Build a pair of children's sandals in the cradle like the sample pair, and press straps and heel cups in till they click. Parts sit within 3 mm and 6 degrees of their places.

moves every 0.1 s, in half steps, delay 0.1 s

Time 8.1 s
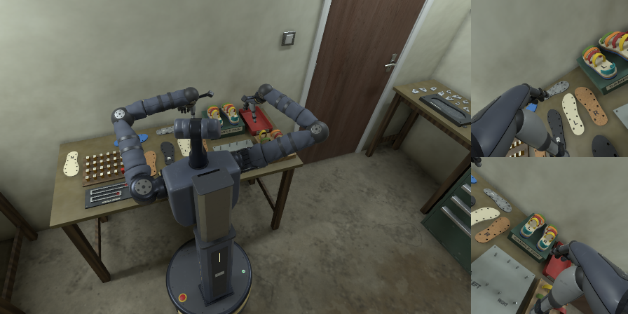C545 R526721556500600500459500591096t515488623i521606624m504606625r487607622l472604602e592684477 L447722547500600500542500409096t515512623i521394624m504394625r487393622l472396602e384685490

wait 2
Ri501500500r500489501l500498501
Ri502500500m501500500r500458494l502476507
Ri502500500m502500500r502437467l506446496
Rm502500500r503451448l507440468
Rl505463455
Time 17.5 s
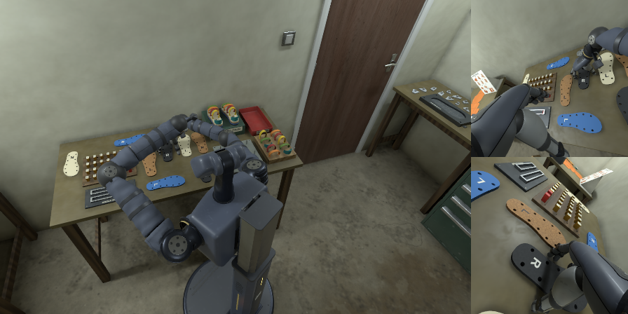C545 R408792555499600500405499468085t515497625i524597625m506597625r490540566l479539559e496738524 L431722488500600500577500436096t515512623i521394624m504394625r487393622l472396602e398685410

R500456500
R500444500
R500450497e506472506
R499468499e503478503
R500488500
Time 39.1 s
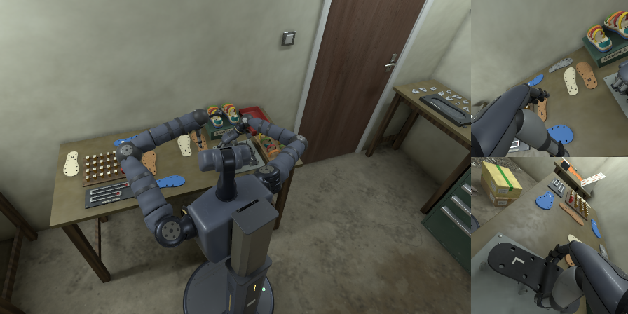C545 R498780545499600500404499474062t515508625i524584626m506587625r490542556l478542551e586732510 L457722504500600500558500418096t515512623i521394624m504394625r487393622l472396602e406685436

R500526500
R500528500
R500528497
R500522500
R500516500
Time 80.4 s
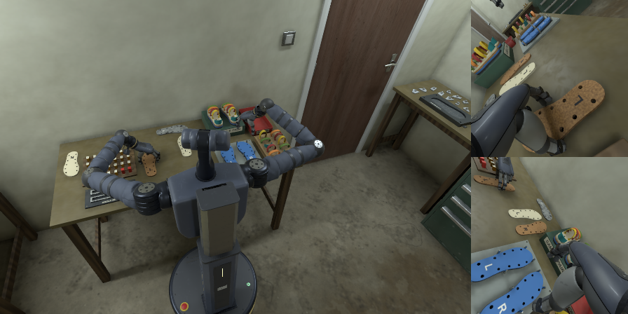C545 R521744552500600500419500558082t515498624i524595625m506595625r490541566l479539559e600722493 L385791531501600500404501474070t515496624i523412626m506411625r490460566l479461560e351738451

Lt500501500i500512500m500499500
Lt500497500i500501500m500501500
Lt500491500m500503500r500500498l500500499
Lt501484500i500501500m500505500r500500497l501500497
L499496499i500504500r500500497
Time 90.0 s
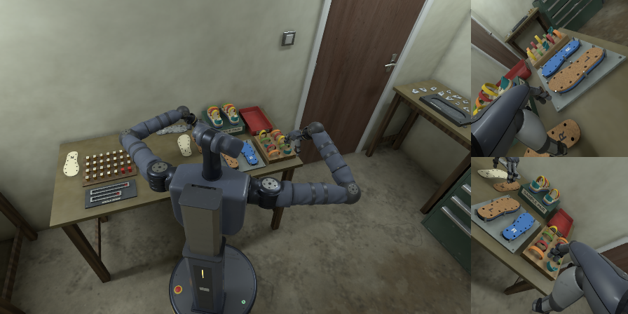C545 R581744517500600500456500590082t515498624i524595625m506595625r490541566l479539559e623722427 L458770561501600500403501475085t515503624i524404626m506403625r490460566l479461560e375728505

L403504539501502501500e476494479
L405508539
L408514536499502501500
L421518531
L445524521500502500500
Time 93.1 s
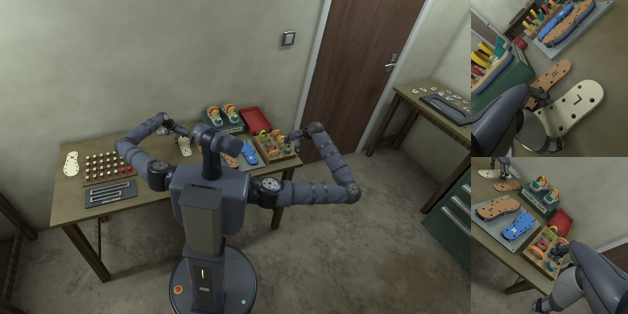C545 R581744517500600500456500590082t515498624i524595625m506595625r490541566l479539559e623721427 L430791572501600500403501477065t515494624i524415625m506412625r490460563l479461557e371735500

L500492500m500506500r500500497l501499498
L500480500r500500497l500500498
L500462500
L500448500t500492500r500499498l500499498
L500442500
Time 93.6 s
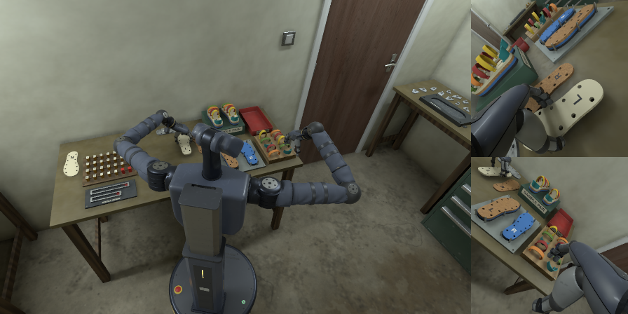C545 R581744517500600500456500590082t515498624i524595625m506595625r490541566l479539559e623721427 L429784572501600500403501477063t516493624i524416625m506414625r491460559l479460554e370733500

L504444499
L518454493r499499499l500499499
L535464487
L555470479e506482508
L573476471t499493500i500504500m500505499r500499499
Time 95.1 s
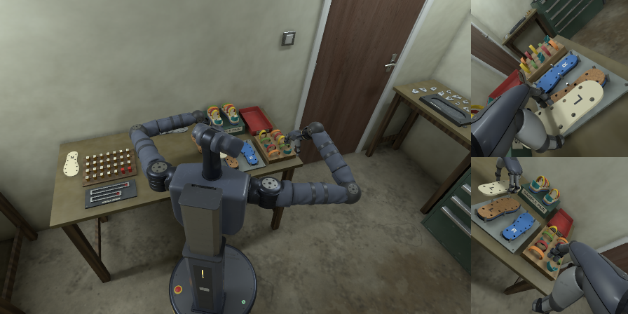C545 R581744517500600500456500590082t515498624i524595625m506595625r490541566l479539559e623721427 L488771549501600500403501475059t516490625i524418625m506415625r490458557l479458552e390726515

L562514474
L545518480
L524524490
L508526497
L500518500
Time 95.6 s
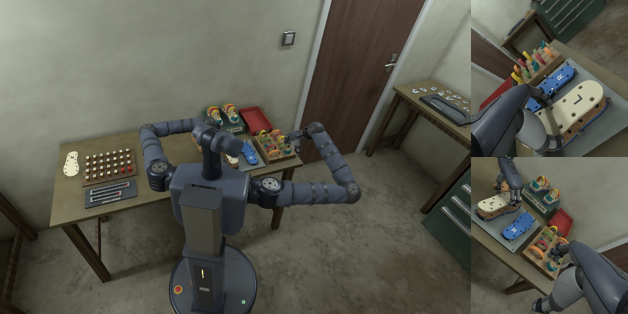C545 R582744517500600500456500590082t515498624i524595625m506595625r490541566l479539559e623721427 L499777545501600501404501474059t516490625i524418625m506415625r490458557l479458552e398728519

Li499504500m500505500
hold
hold
L499508501
L499514501
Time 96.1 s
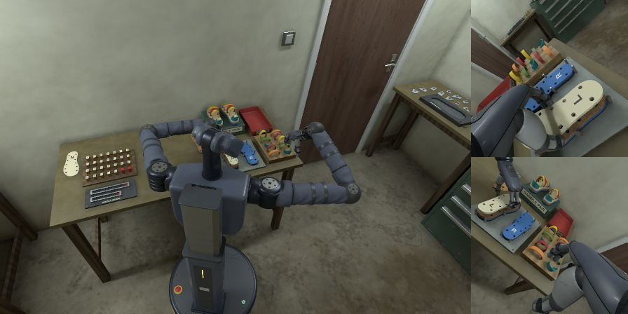C545 R581744517500600500456500590082t515498624i524595625m506595625r490541566l479539559e623721427 L499778545501600501403501474058t516490625i523419625m506416625r490458557l479458552e398729519

L499518501
L500518500
L500516500
L500510500
L500504500
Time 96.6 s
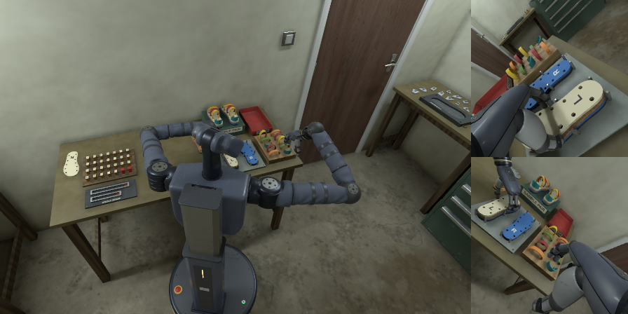C545 R581744517500600500456500590082t515498624i524595625m506595625r490541566l479539559e623721427 L499782545501600501403501474058t516490625i523419625m506417625r490458557l479458552e398731518

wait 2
Lt500496500i500501500m500502500
Lt500501500i500499500m500500501
Lt500502500i500498500m500498500
Lt500503500i500497500m500497500
Lt500503500i500496500m500495500
Lt500507500i500490500m500492500r500500502l500501502
Lt500510500i500487500m500490500l500502503
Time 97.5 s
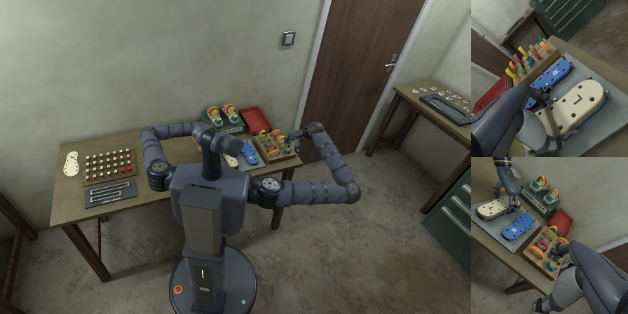C545 R581744517500600500456500590082t515498624i524595625m506595625r490541566l479539559e623721427 L499782545501600501403501474066t516494625i523415625m506412625r490458557l479459552e398731518

Lr500502506l500501502
Ll501502503
Lr500500503l501502503
Lt499500500r500500502
Lr500500502l500500502
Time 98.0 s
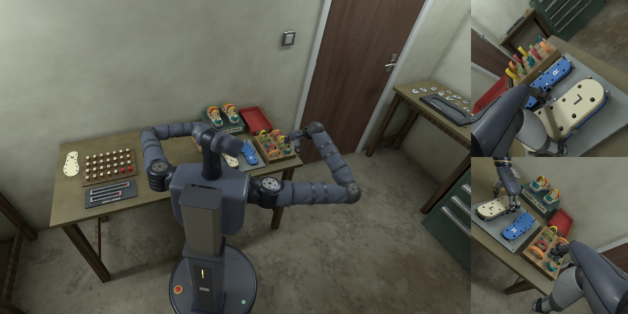C545 R581744517500600500456500590082t515498624i524595625m506595625r490541566l479539559e623721427 L499782545501600501403501474085t515503625i523403625m506404625r490459564l479462557e398731518

hold
Lr500500502
Ll500499501
hold
L500486500
L500462500
L497434500e496462501
L494412503
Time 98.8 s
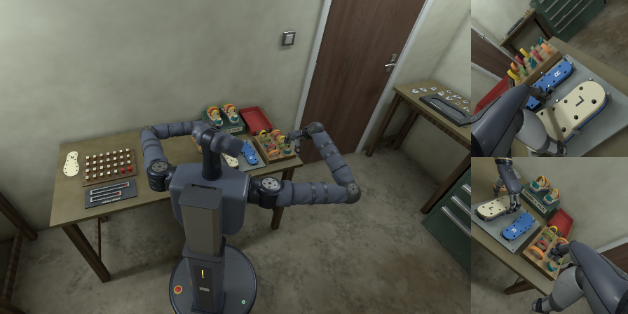C545 R581744517500600500456500590082t515498624i524595625m506595625r490541566l479539559e623721427 L499777545501600501403501474085t515503625i523403625m506404625r490459566l479461559e397727519

L486402511500498500500
L475406520499496501500
L459426530499496501500
L446458540500494500500
L432484551500494500500
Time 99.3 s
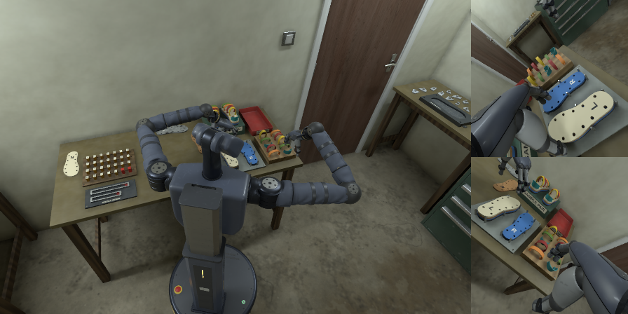C545 R582744517500600500456500590082t515498624i524595625m506595625r490541566l479539559e623721427 L492755550501600501404501471085t515503625i523403625m506404625r490459566l479461559e393719517

L420496561500492500500e463498480
L413500565500492500500
L413500565500492500500
L415500565500492500500
L417502564500492500500
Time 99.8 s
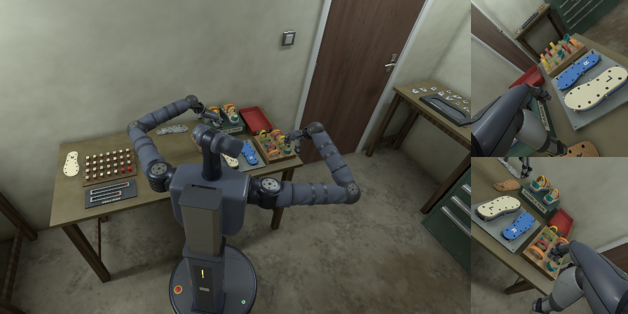C545 R581744517500600500456500590082t515498624i524595625m506595625r490541566l479539559e623722427 L470754567501600501406501465085t515503625i523403625m506404625r490459566l479461559e384720512

L424512557500492500500
L437532547500494500500e490510493
L453558536500496500500e491516494
L472580523501496501500
L486586511
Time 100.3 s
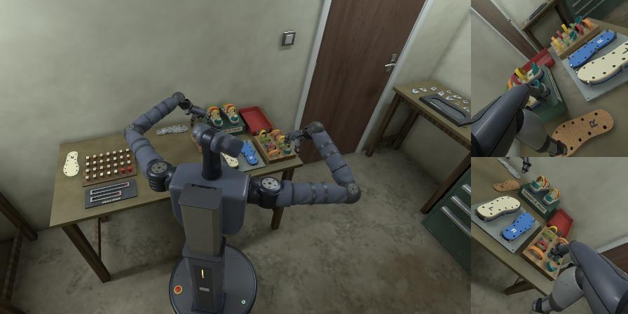C545 R581744517500600500456500590082t515498624i524595625m506595625r490541566l479539559e623721427 L454762579501600500409501460085t515503625i523403625m506404625r490459566l479461559e382725510

L493570504
L496544501
L500518500
hold
L501500499
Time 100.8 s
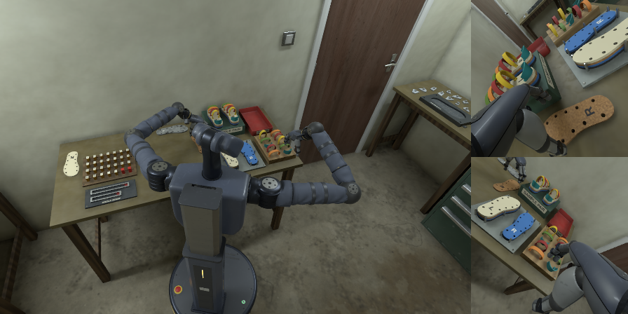C545 R581744517500600500456500590082t515498624i524595625m506595625r490541566l479539559e623721427 L452775581501600501409501459085t515503625i523403625m506404625r490459566l479461559e381730510

hold
L500508500
L501522499
L503540497
L501552499499500501500
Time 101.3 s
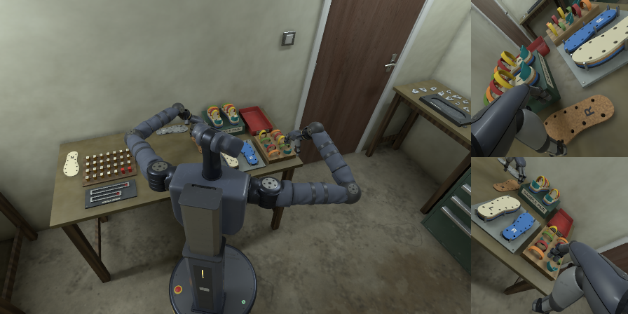C545 R581744517500600500456500590082t515498624i524595625m506595625r490541566l479539559e623721427 L452779580501600501409501459085t515503625i523403625m506404625r490459566l479461559e381732509

L500552500
L501546499
L501536499
L500524500e501506499
L500512500e500498500
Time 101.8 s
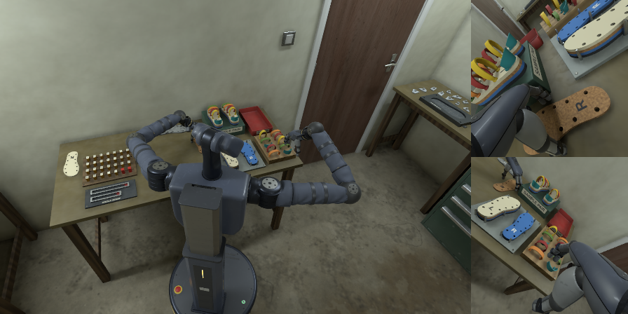C545 R581744517500600500456500590082t515498624i524595625m506595625r490541566l479539559e623721427 L453791580500600500409500459085t515503625i523403625m506404625r490459566l479461559e383736509

L500504500
hold
Lm500499500
hold
Lt500493500i500508500m500508500
Lt500489500i500512500m500512500
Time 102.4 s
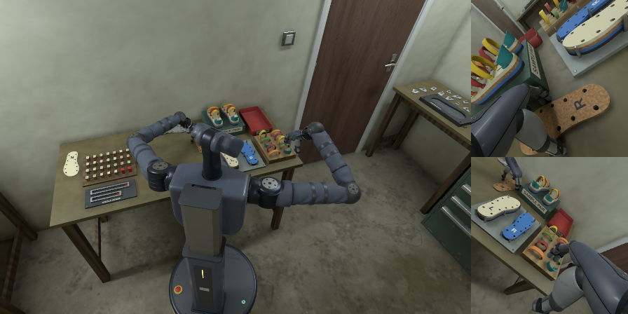C545 R581744517500600500456500590082t515498624i524595625m506595625r490541566l479539559e623721427 L453791580501600500409501459082t515501625i523405626m506404625r490459566l479461559e383736509

Lt500490500i500511500m500512500
Lt500490500i500511500m500512500
Lt500502500i500511500m500499500
Lt500498500i500499500m500501500r500500499
Lt501491500i500499500m500502500r500500498l500500499
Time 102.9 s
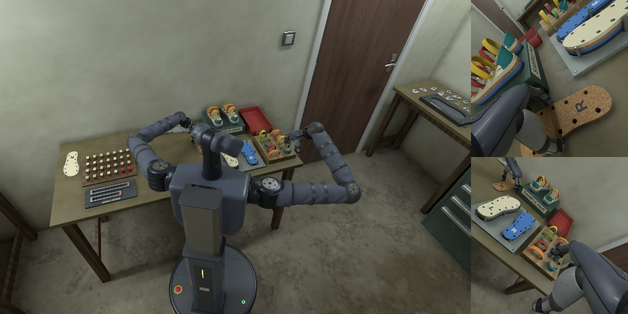C545 R581744517500600500456500590082t515498624i524595625m506595625r490541566l479539559e623721427 L453791580501600500409501459068t515498625i524418626m506413625r490459566l479461559e383736509

Lt501485500i500501500m500505500r500500497l501500497
L499496499t501488500i500504499r500500497
L500486500t500488500i499506499m500507499r500500497l501499497
L500468500m500508499r500500497
L500450500r500500497l500500498
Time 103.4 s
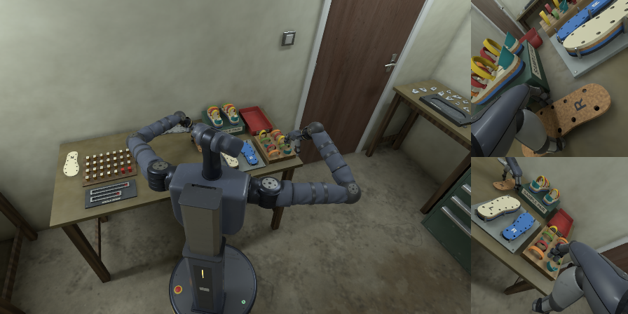C545 R581744517500600500456500590082t515498624i524595625m506595625r490541566l479539559e623721427 L453789580500600500409500459066t515495625i523416625m506413625r490459562l479460555e382735509

L500430500m500507499r500500497l500500498
L501414499
L503400500r500499497l500499498e500454506
L506390500
L508388497
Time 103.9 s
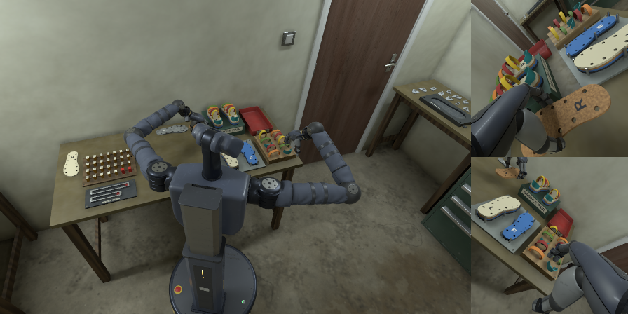C545 R581744517500600500456500590082t515498624i524595625m506595625r490541566l479539559e623722427 L453765580500600500409500459066t515495625i523416625m506413625r490459557l479459552e382725510

L517394494i500505500r499499499l500499499
L525408491
L531426489e518462510
L541450487r500499499e520468511
L551476483
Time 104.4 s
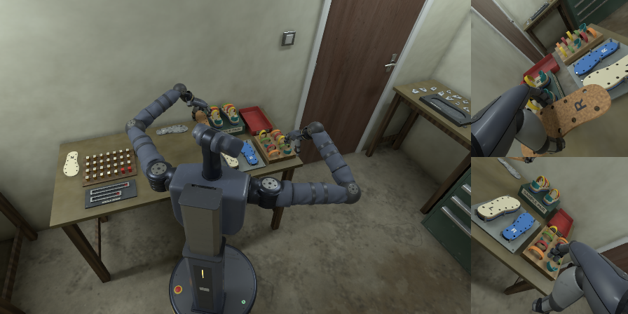C545 R581744517500600500456500590082t515498624i524595625m506595625r490541566l479539559e623720427 L460743578500600500409500459066t515495625i524416625m506413625r490458556l478458551e386715513

L565494477
L579500474
L595498470
L603498467e548488520
L606500464501500499500e554484520
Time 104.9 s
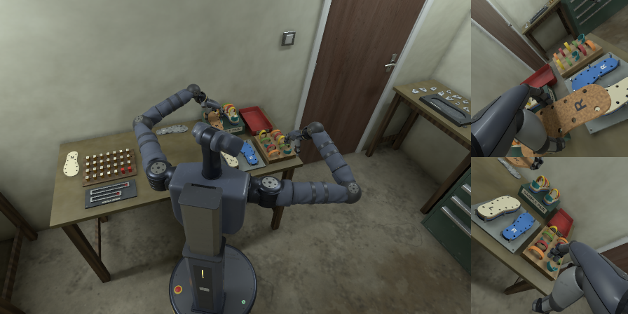C545 R581744517500600500456500590082t515498624i524595625m506595625r490541566l479539559e623720426 L482742570500600500409500459066t515495625i524416625m506413625r490457556l478458551e397713518

L607500463e564482521
L607498463
L606500464
L597500467
L586500473
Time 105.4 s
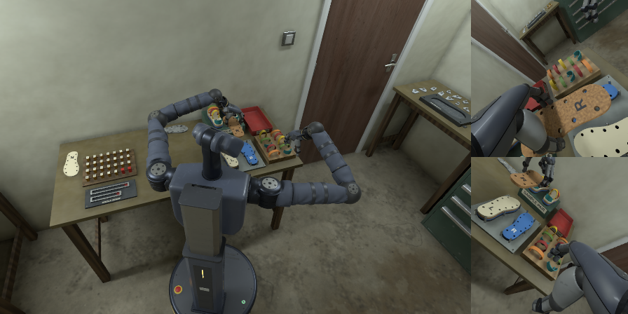C545 R582744517500600500456500590082t515498624i524595625m506595625r490541566l479539559e623721427 L510742561500600500409500459066t515495625i524416625m506413625r490457556l478458551e415709523

L569506478e554492505
L555518481e540498503
L542538486e530514504
L534564489e518528504
L524586493e510538504
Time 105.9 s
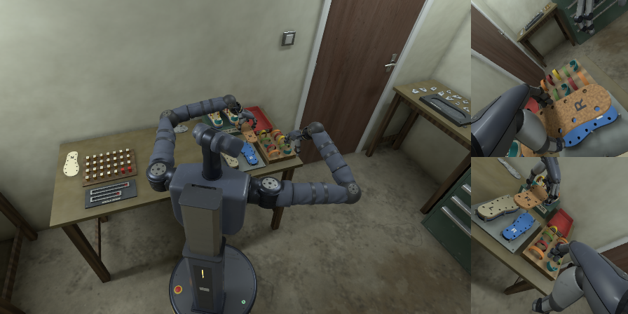C545 R581744517500600500456500590082t515498624i524595625m506595625r490541566l479539559e623721427 L525750556500600501409501459066t515495625i524416625m506413625r490457556l478458551e426711524

L517598494e507548504
L510596496e503550503
L504586496e501540501
L501568499
L500550500
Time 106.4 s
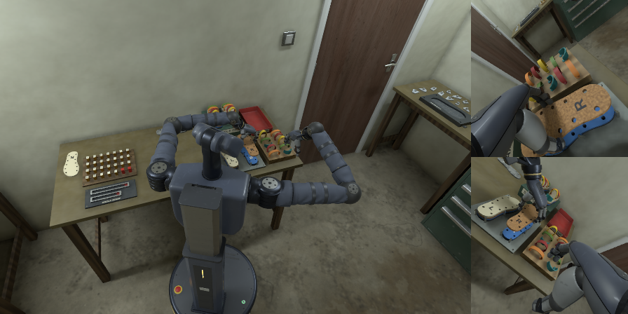C545 R581744517500600500456500590082t515498624i524595625m506595625r490541566l479539559e623721427 L528773555501600501409501459066t515495625i524416625m506413625r490457556l478458551e428722525

L500530500
L500512500
hold
hold
L499506501500502500500
L499514501500504500500
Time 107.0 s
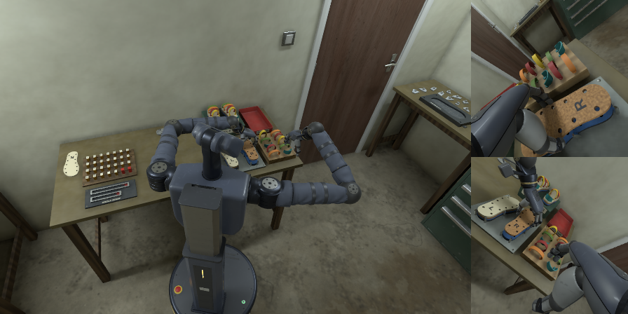C545 R581744517500600500456500590082t515498624i524595625m506595625r490541566l479539559e623721427 L528778555501600501409501459066t515495625i524416625m506413625r490457556l478458551e428725525

L499518501500504500500
L500518500
L501518499
L500518500
L500514500
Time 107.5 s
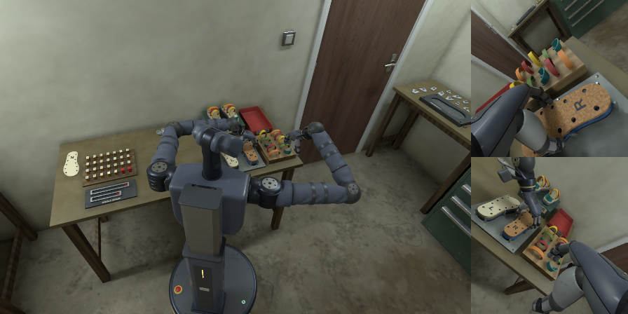C545 R581744517500600500456500590082t515498624i524595625m506595625r490541566l479539559e623721427 L528782556501600501408501461066t515495625i524416625m506413625r490457556l478458551e428728525

L500510500
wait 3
Lt500494500i500503500m500503500
Lt501500500i500500501m500501500
Lt500501500i500498500m500499500
Lt500502500i500497500m500497500
